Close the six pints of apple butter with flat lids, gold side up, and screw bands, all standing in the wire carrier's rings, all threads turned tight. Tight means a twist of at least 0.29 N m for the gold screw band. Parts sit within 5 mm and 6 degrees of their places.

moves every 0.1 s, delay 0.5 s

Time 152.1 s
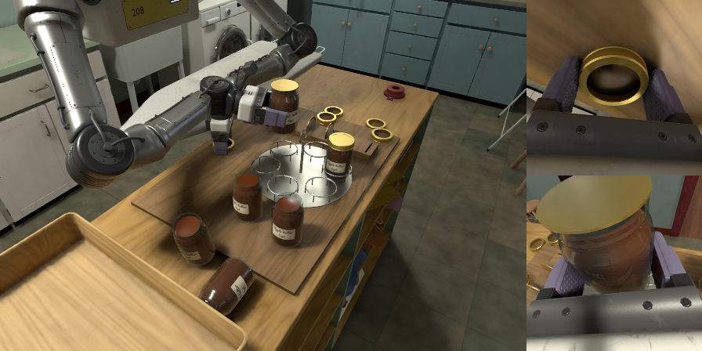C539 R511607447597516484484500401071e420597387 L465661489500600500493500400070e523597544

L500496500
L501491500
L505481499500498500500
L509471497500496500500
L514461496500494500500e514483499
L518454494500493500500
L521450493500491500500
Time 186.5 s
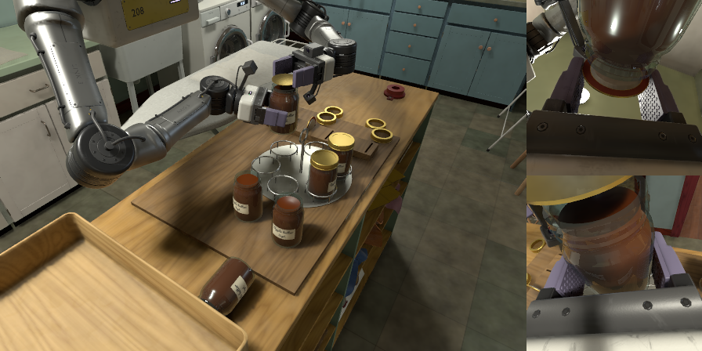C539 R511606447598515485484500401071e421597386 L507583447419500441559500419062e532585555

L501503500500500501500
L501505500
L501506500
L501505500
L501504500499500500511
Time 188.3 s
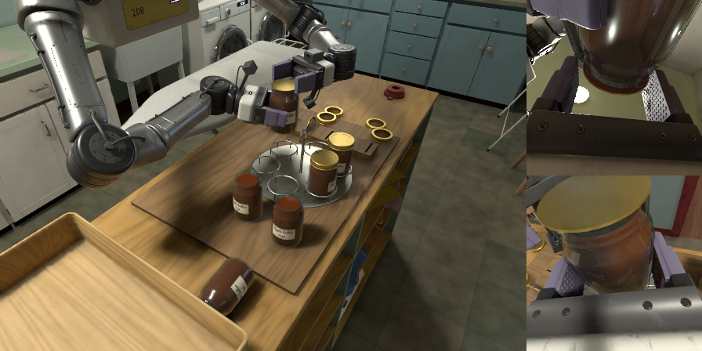C539 R511606447598515485484500401071e421597386 L508585448419500441559500419073e532585556

L518533539513500484500
L517534540513500484500
L518534541513499483500e498481528
L518534541513499483500
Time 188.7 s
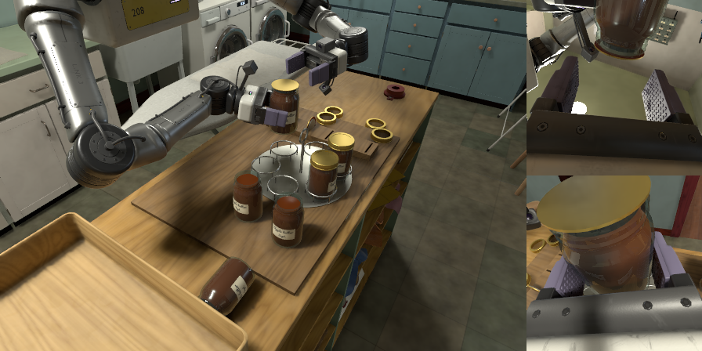C539 R511606447598515485484500401071e421597386 L519587459421522442559501420073e536575566

L518534541513499484500
L518534541513500484500
L518534541513500484500
L518533541513499484500
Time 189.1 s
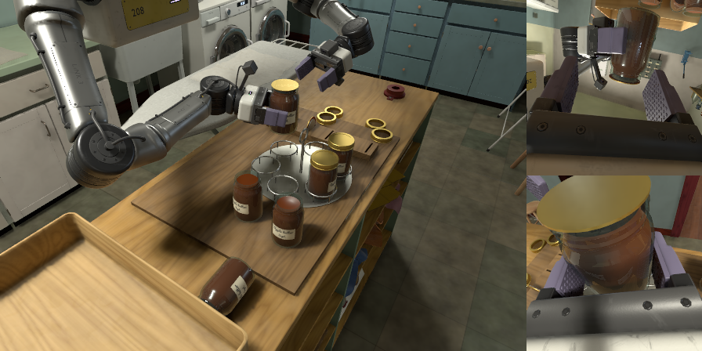C539 R511606447598515485484500401071e421597386 L527600475430549449560503420082e535568578

L518533541513499484500
L519533542513499483500
L519533541512499483500
L518532541512499483500
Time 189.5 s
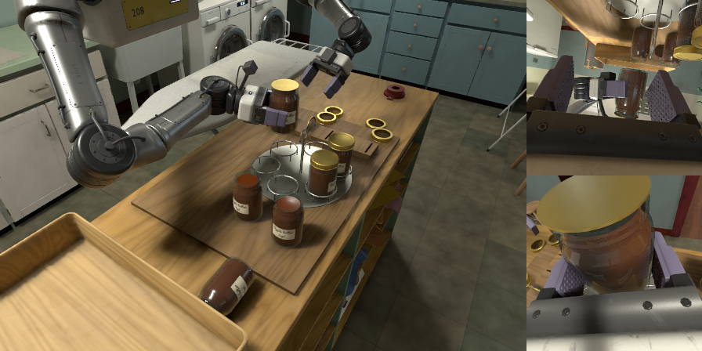C539 R511606447598515485484500401071e421597386 L534615493445573460562503421082e533563588

L518532541513499484500
L518531540513499484500e495496509
L516530533512499484500
L513525524510499486500
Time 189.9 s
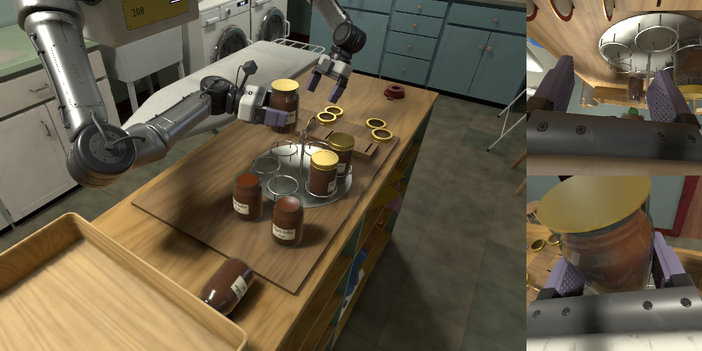C539 R511606447598515485484500401071e421597386 L542629510465590474564503423082e529560595

L507519514507500490500
L504512507504500493500
hold
L501501500501500499500
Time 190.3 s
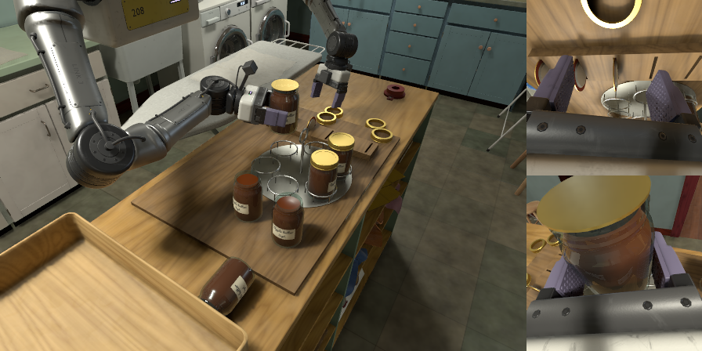C539 R511606447598515485484500401071e421597386 L549642527486599491565502424082e527559599

hold
L500500499
hold
L500504499
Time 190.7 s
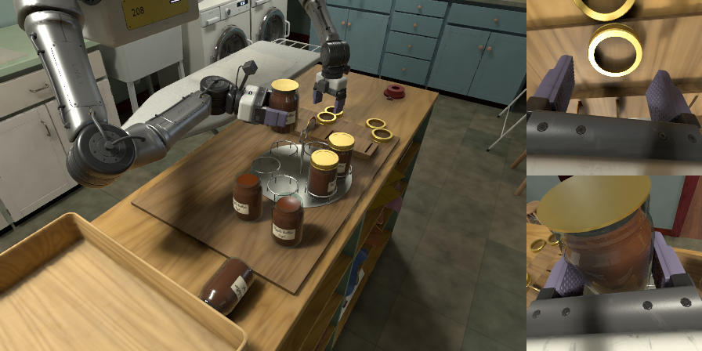C539 R511606447598515485484500401071e421597386 L551649532499600499566500424082e527561598

L501508499
L500515499
L500519499
L500521500
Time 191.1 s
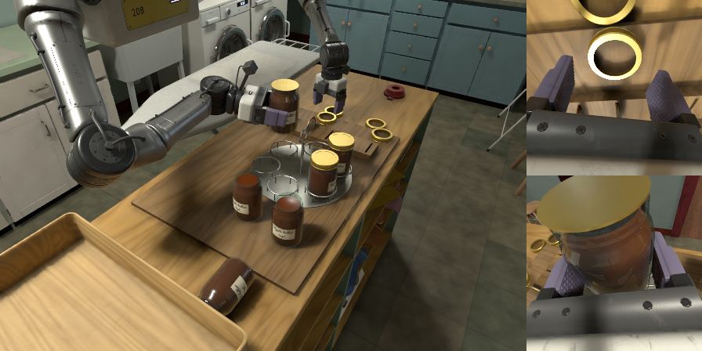C539 R511606447598515485484500401071e421597386 L551649532500600500566500424082e527561598

L501518499
L501512500
L500506500
L500502500
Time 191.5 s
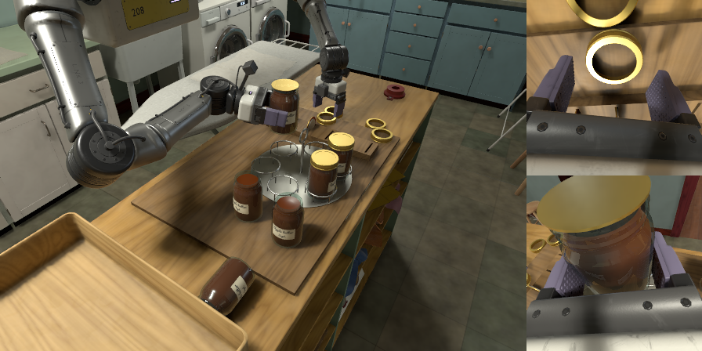C539 R511606447598515485484500401071e421597386 L551654532500600500566500425082e527564596

hold
L501500499500500500474
hold
L500500500
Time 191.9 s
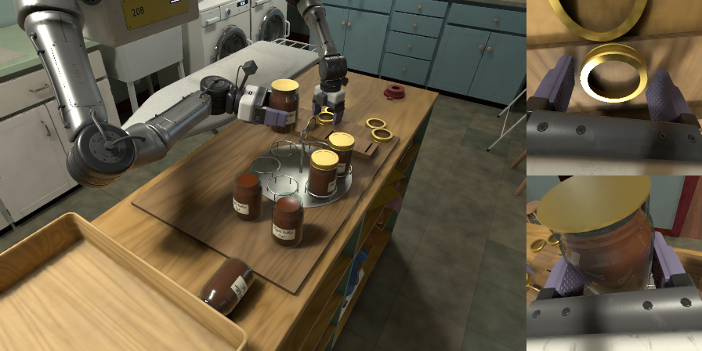C539 R511606447598515485484500401071e421597386 L552660532500600500566500424082e527567594

hold
hold
hold
hold
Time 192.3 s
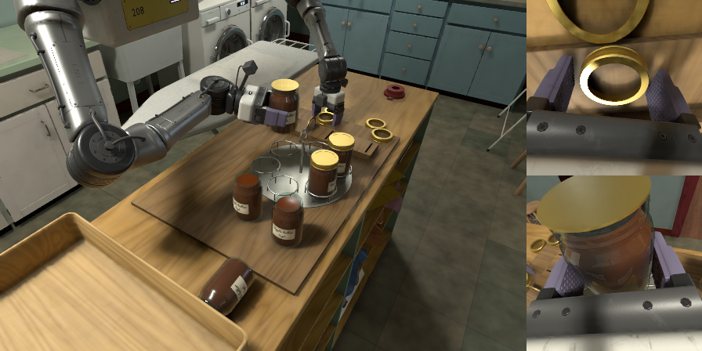C539 R511606447598515485484500401071e421597386 L552660532500600500566500424082e527567594

hold
L500496500
L500491499
L499480495
L497471491
L493460486
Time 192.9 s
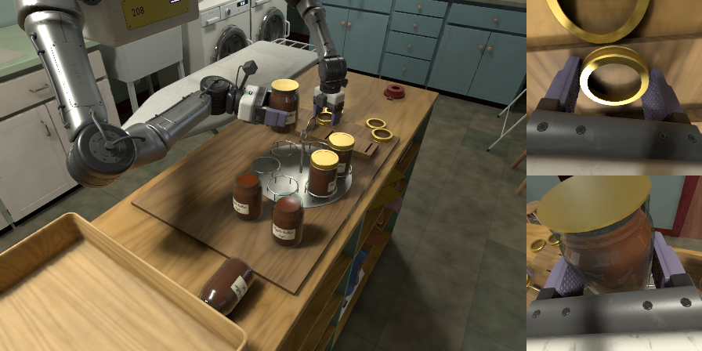C539 R511606447598515485484500401071e421597386 L552660532500600500566500424069e527567594

L491454482e505482503
L489450478
L489449477
L488448477
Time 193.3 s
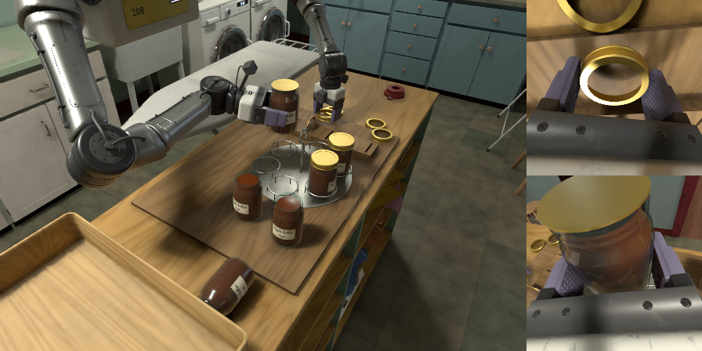C539 R511606447598515485484500401071e421597386 L551653530500600500565500424069e527564596

L489449477
L488451474
L486455471
L483461466
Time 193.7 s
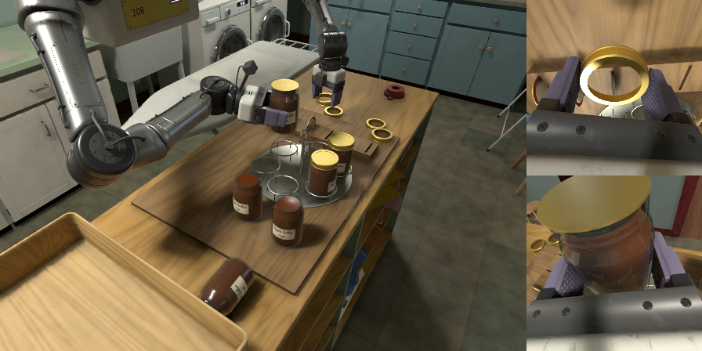C539 R511606447598515485484500401071e421597386 L546633522500600500566500424069e529558596

L480468461e518498465
L477474456
L476478453
L475480451
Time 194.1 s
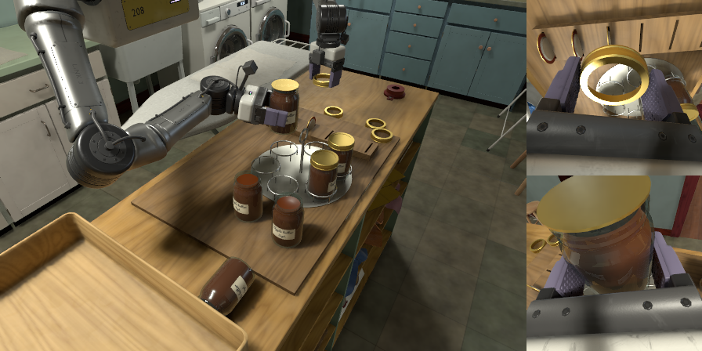C539 R511606447598515485484500401071e421597386 L541613511500600500566500425069e533555592

L475481452
L475480451
L475480451
L475480451e504495441
